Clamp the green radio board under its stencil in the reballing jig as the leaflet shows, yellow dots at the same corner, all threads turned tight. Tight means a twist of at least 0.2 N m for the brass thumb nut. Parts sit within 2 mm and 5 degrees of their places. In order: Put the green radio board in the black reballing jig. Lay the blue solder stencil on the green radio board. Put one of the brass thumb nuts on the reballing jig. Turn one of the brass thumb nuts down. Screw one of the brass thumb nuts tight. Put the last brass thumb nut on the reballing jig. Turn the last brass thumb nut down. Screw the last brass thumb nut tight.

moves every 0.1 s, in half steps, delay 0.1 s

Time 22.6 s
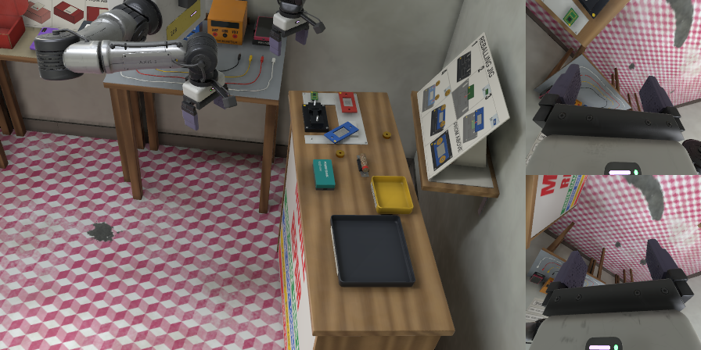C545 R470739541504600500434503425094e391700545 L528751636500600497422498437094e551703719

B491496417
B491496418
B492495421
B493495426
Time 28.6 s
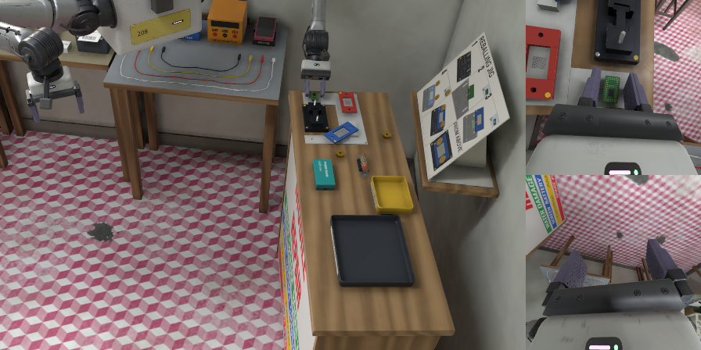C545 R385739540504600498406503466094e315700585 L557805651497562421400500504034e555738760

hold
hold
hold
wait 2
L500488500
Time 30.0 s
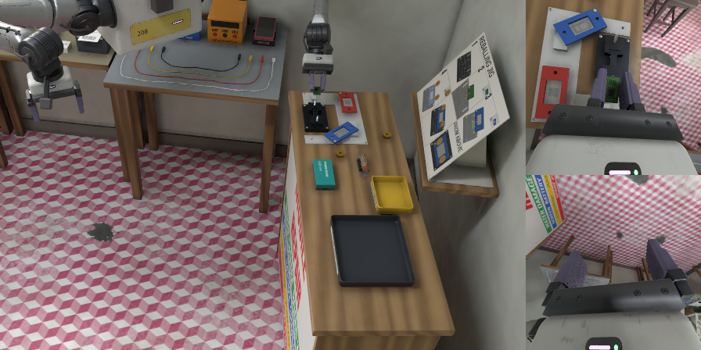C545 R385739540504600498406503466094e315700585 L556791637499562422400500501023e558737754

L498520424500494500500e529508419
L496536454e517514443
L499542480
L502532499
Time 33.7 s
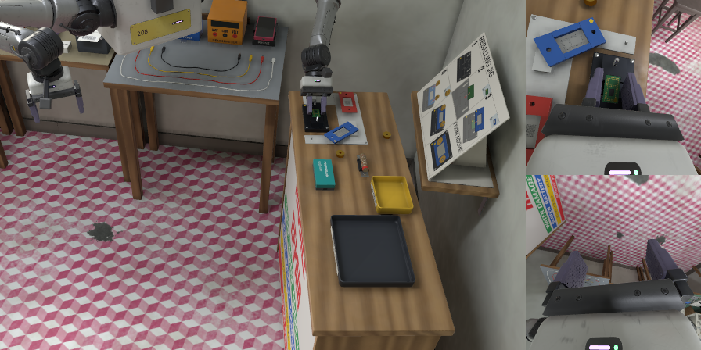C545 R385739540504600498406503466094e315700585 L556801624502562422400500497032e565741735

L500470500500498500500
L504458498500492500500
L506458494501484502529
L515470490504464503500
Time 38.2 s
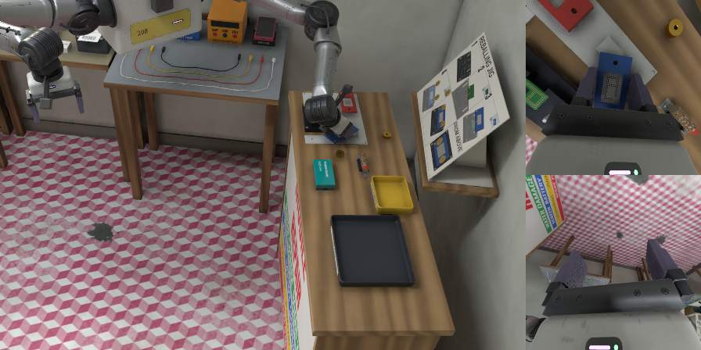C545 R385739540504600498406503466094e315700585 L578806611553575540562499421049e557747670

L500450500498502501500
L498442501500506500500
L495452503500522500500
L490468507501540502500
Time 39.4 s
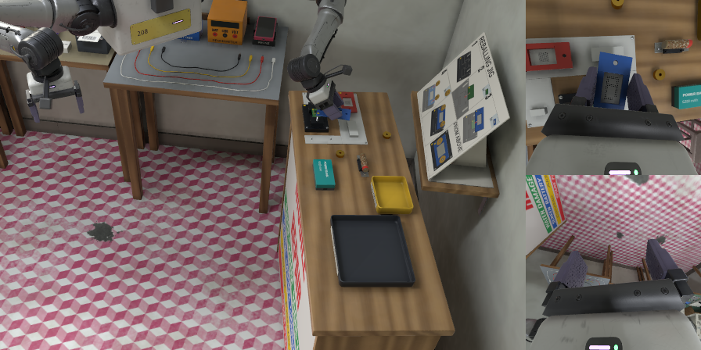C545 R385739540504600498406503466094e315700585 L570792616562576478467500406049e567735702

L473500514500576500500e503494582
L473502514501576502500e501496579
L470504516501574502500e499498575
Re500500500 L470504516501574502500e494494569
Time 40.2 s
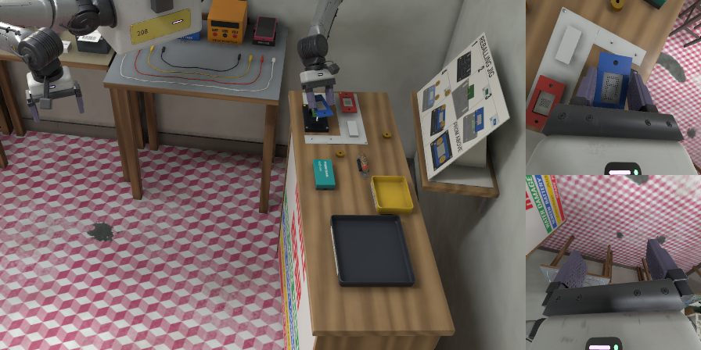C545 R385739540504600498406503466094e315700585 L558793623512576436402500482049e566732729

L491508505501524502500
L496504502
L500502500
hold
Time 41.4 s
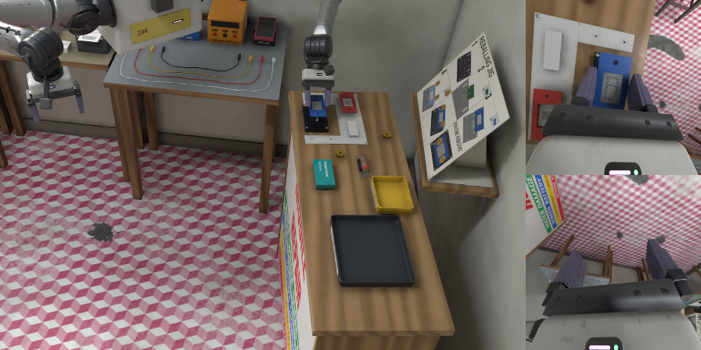C545 R385739540504600498406503466094e315700585 L556794624502576435400500497049e566732730

L500506500
L500504500
L500506500
L500506500
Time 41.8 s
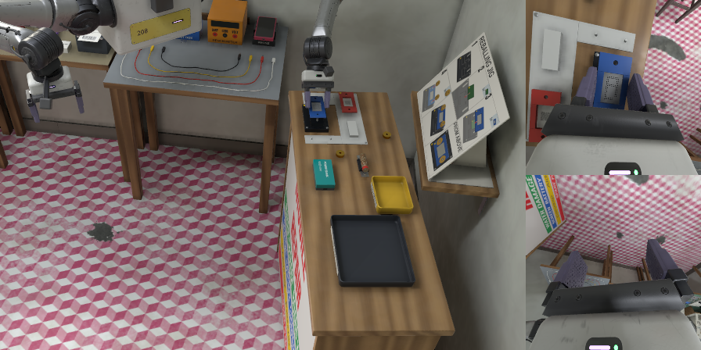C545 R385739540504600498406503466094e315700585 L556796624502576435400500497049e566732729

L500506500
hold
hold
hold
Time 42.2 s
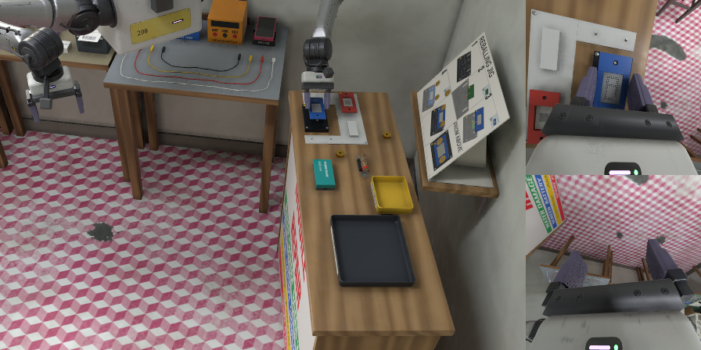C545 R385739540504600498406503466094e315700585 L556797624502576435400500497049e566732729

L500508500
L500516500
L500520500
L500520500
hold
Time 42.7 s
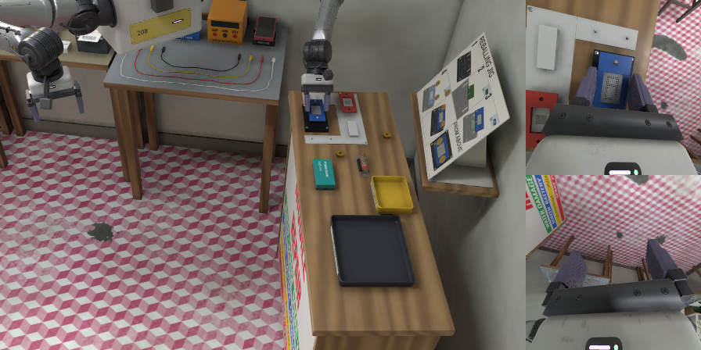C545 R385739540504600498406503466094e315700585 L556799624502576435400500497049e567733729

L500504500
hold
hold
L500500500500500500510
L500500500500500500509
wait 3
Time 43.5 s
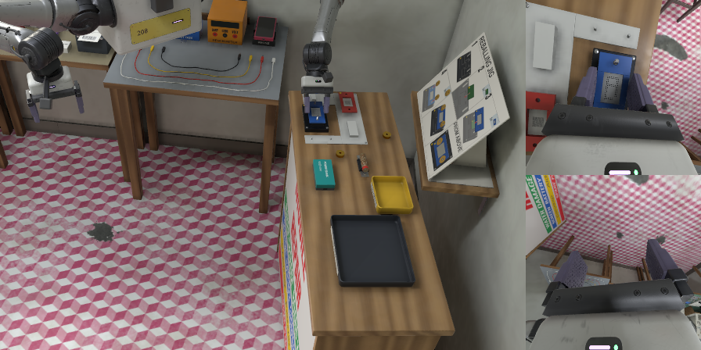C545 R385739540504600498406503466094e315700585 L556801624502576435400500497049e567734728

hold
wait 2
L500488500
L501472497502500499478
Re500502500 L507460487507496501500e501476486
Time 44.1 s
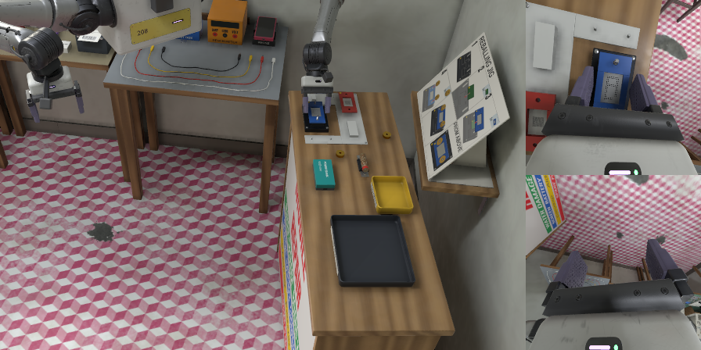C545 R385739540504600498406503466094e315700585 L556800624502576435400500497058e567734728

L514458470515488503500e505468459
L525470441530478505500e509462409
L537484420542470507500e505462364
L541494406549466511500e494462340
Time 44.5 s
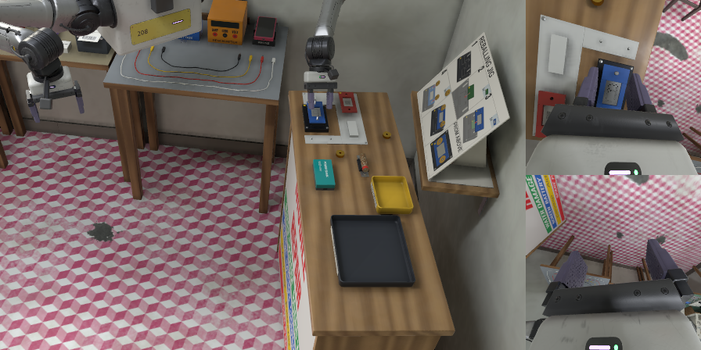C545 R385739540504600498406503466094e315700585 L560793616507585448401499486037e568726712

L541500406548464513500e480470334
L536506411546466514500e468488341
L534510414544466515500e456512344
L528520424538470516500e450530359
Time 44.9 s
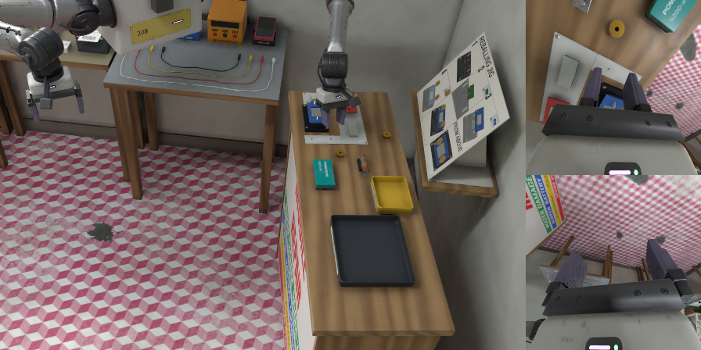C545 R385739540504600498406503466094e315700585 L568793597506598481407499462036e562723680

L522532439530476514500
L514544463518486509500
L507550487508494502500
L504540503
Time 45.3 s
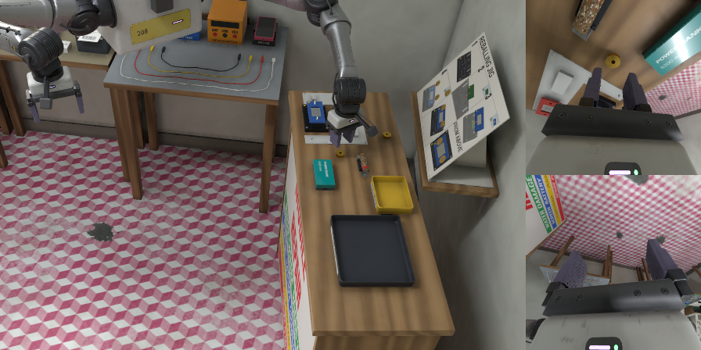C545 R385739540504600498406503466094e315700585 L571799586499600500414499449036e553732662

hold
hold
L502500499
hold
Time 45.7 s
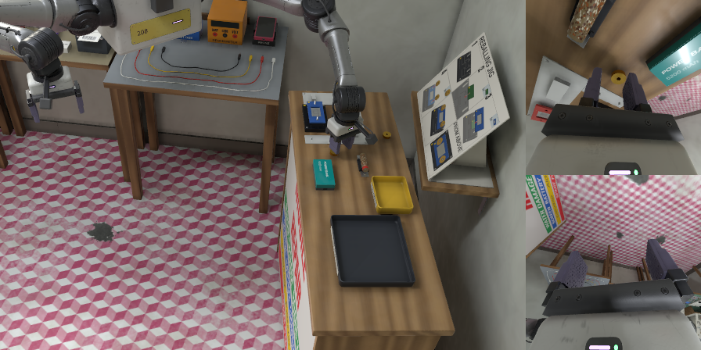C545 R385739540504600498406503466094e315700585 L571803586499600500414500449036e553733662

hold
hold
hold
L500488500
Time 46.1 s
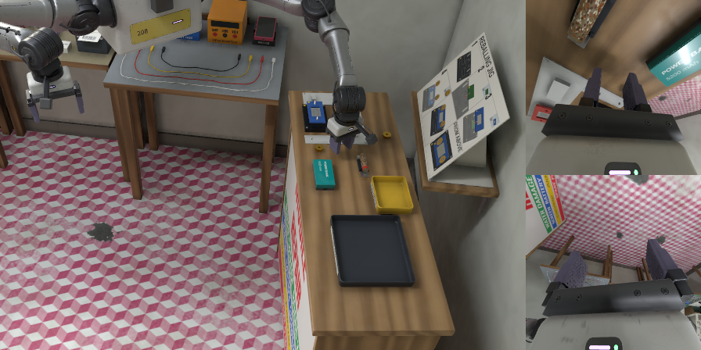C545 R385739540504600498406503466094e315700585 L572803586500600500414500449036e553733662

L500474500
L494458501
L482454505
L454468515
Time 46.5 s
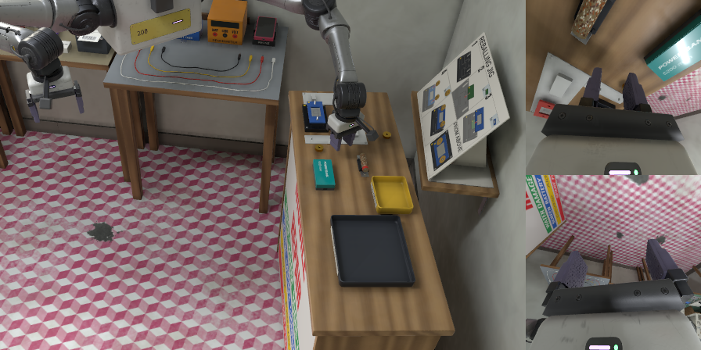C545 R385739540504600498406503466094e315700585 L571797586500600500414500449036e554728664

L429488524
L430512526
L447530519
L473544510
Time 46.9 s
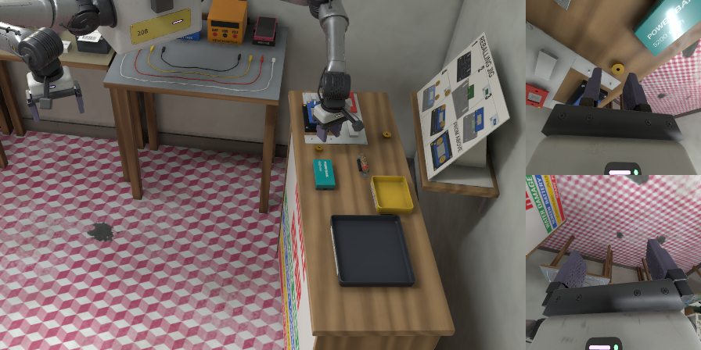C545 R385739540504600498406503466094e315700585 L560795590500600500414500449036e557725668

L490544503
L498530501
hold
hold
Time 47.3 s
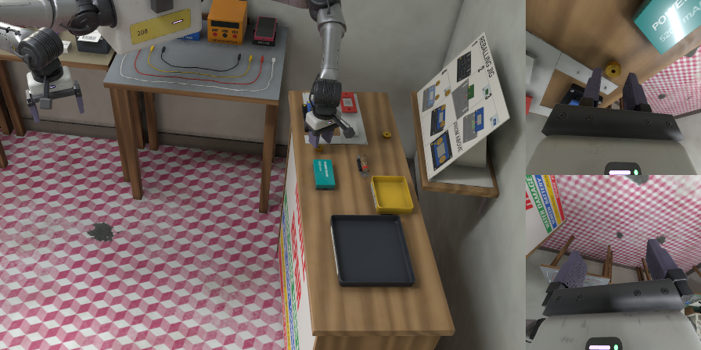C545 R385739540504600498406503466094e315700585 L556803592500600500414500449036e557728668

hold
hold
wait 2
L502518499
L502534499
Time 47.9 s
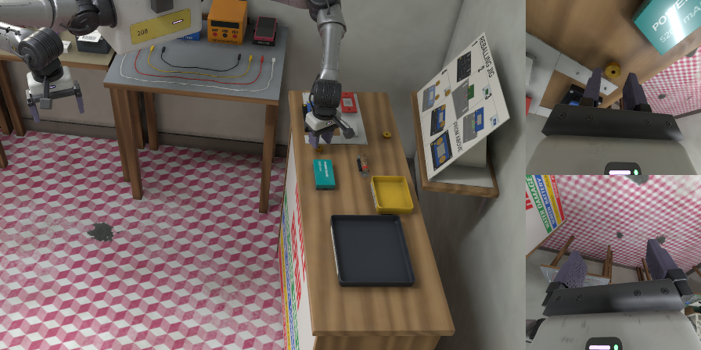C545 R385739540504600498406503466094e315700585 L556804591500600500414500449036e557729668

L500538500
L500526500
L502514499
L502504499
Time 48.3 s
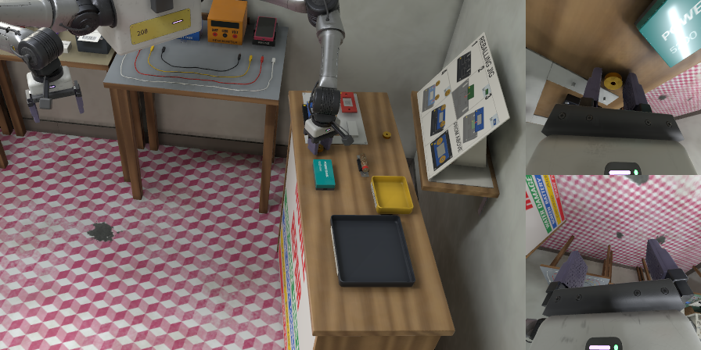C545 R385739540504600498406503466094e315700585 L556810591500600500414500449036e556732667

hold
L500500500500500500477
hold
hold
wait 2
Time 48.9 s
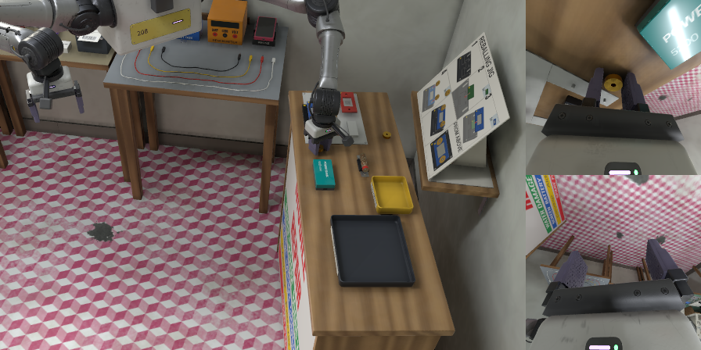C545 R385739540504600498406503466094e315700585 L556810591500600500414500449026e556733667

hold
hold
hold
L500486500e499486498
L500470500
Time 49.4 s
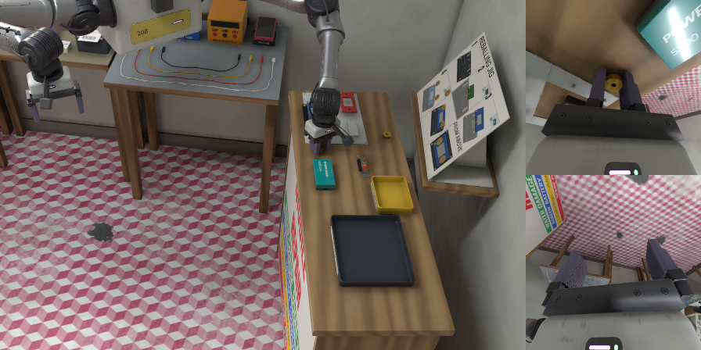C545 R385739540504600498406503466094e315700585 L556809591500600500414500449025e556732667

L500448500
L501436502500498500500
L501440506500486500500
L499452514500470500500
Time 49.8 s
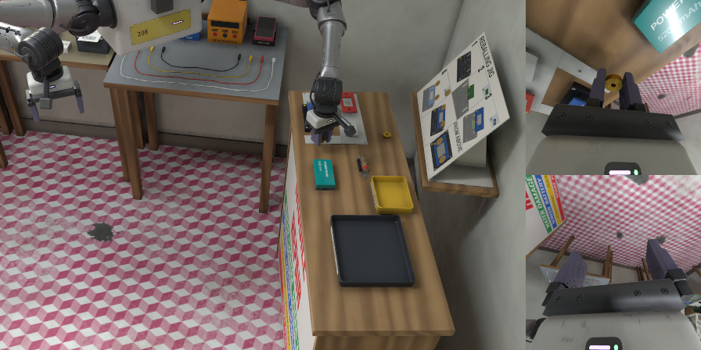C545 R385739540504600498406503466094e315700585 L557799592500600500415500448025e557727668

L498472530500442500500
L498484544500416500500
L499492555500398500500e516474543
L500496559501388502500e514472544
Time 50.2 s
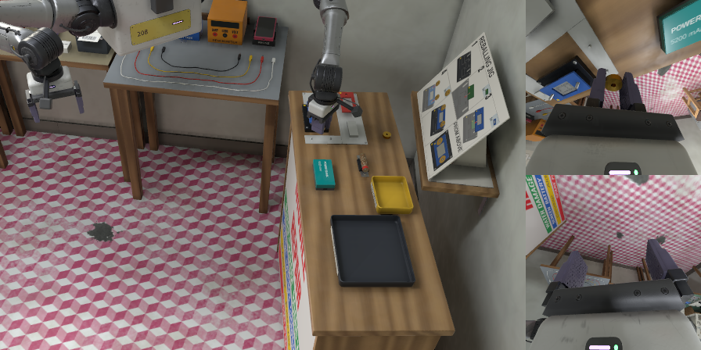C545 R385739540504600498406503466094e315700585 L556794598500600499447500415025e559721675

L500498559501384502500
L499502557501384502500
L499504555500390500500e515504551
L499508550502400499500e515510549
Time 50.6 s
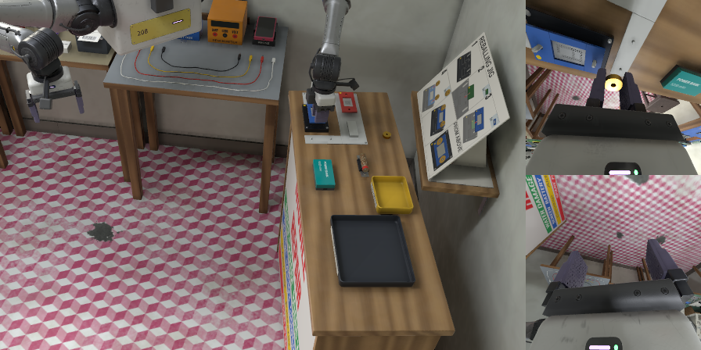C545 R385739540504600498406503466094e315700585 L556793610500600500525500403025e562717685

L499512537503426501500e511514533
L499512523500454500500e505504518
L500512509500478500500e502502508
L499506503
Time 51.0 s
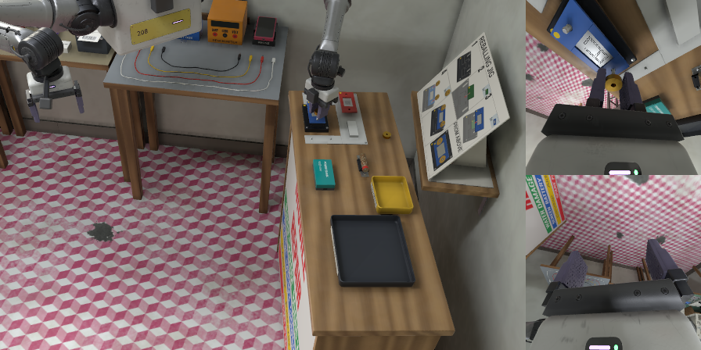C545 R385739540504600498406503466094e315700585 L556796617500600500566500425025e565718692

hold
L500500500500500500500
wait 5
L499500498
L501502497
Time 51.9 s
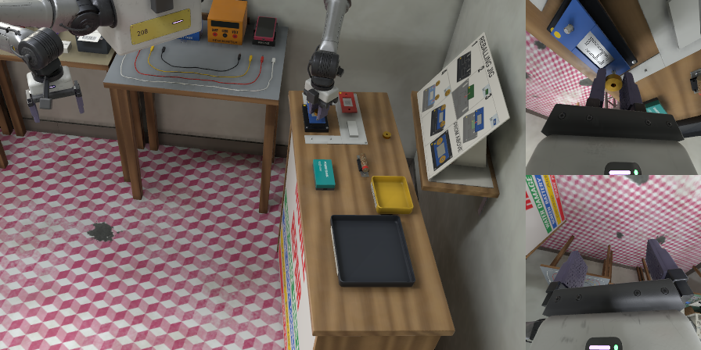C545 R385739540504600498406503466094e315700585 L556796617500600500567500426025e565719692

L501504497
L500504500
L500504500
L500504500
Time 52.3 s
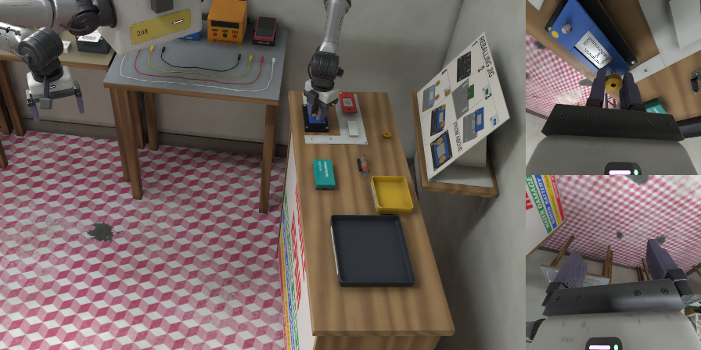C545 R385739540504600498406503466094e315700585 L556797617500600500567500426025e565719692

L500506500
hold
L500504500
hold
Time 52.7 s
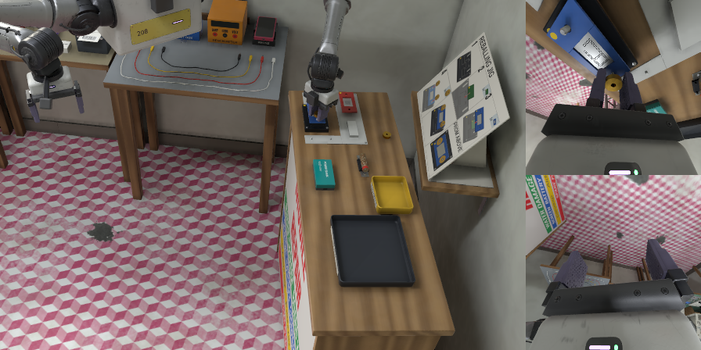C545 R385739540504600498406503466094e315700585 L556798617500600500567500426025e565720692

hold
hold
L500508500
L500514500
L500514500
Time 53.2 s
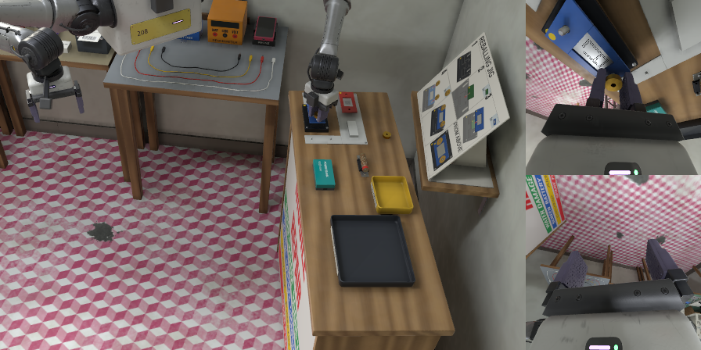C545 R385739540504600498406503466094e315700585 L556800617500600500567500426025e565720691

hold
hold
L500504500500548500500
L500504500500596500500
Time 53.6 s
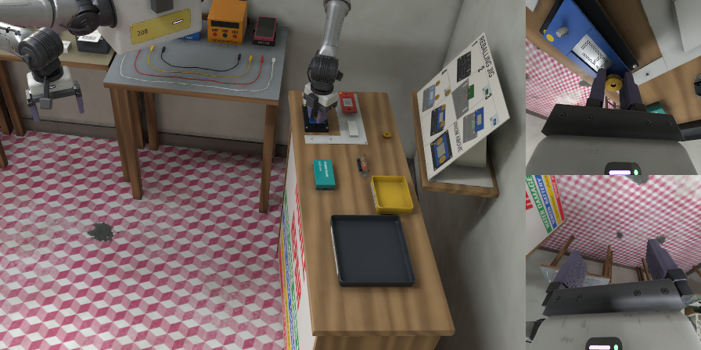C545 R385739540504600498406503466094e315700585 L556800617500600500566500425025e565720691

L500504500500622500500
L500504500500624500500e501504502
L500504500500624500500
L500504500500622500500
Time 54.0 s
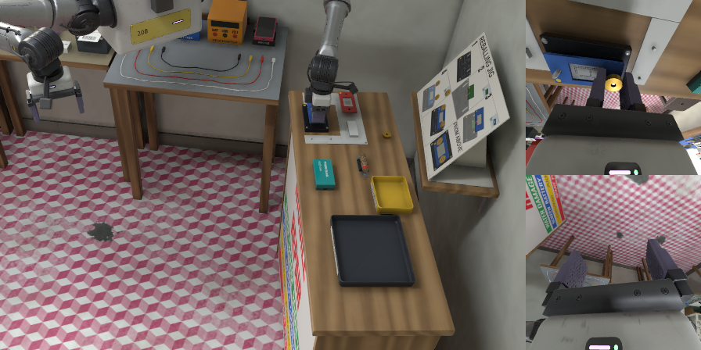C545 R385739540504600498406503466094e315700585 L556800617500600500488500401025e565722692

L500504500500624500500
L500504500500624500500e501504502
L500504500500622500500
L500504500500622500500
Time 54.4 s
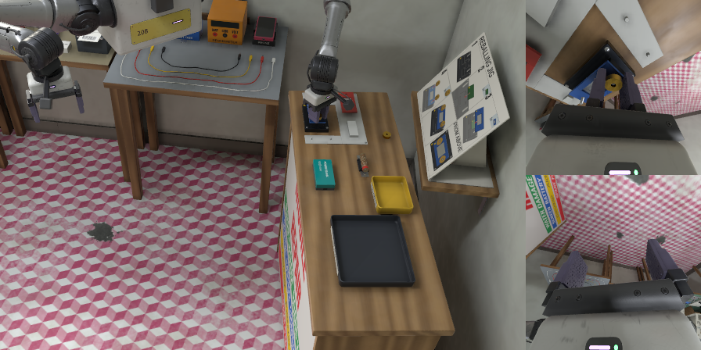C545 R385739540504600498406503466094e315700585 L556800617500600500416500445025e565723692

L500504500500624500500
L500504500500624500500e500502500
L500504500500624500500
L500504500500624500500
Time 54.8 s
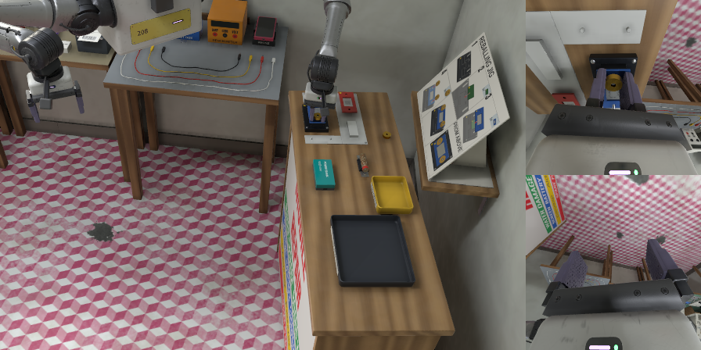C545 R385739540504600498406503466094e315700585 L556800617500600500404500528025e565724693

L500504500500624500500
L500504500500624500500e500502500
L500504500500624500500
L500504500500624500500
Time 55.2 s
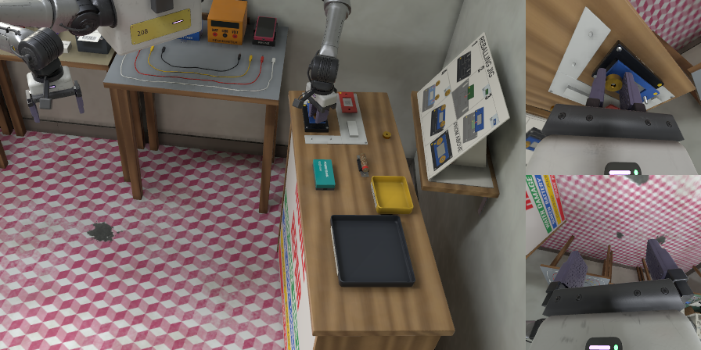C545 R385739540504600498406503466094e315700585 L556800617500600500459500591025e566725693

L500504500500622500500
L500504500500624500500e500500500
L500504500500624500500
L500504500500624500500
